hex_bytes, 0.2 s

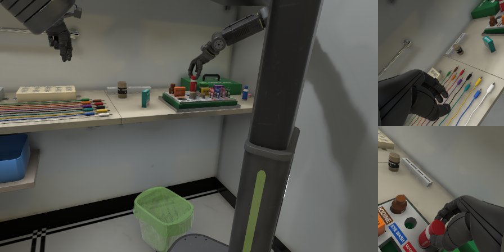R 38 189 1202, -14 98 -14, -65 2 76, 22, tips 12 20 104, 20 55 106, 5 55 105, -9 35 47, -18 35 43. L -384 94 796, 0 100 0, 22 0 -98, 9, tips 13 -28 104, 20 -50 105, 5 -50 105, -8 -34 55, -18 -33 50. Base. Camera 1107, 2 35 94, 100 -7 0

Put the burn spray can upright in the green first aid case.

7F27FF838800800800E6D800800800800800800800800800800800800800800800800800800800800800E1C800800800800800800800800800800800800800800800800800800
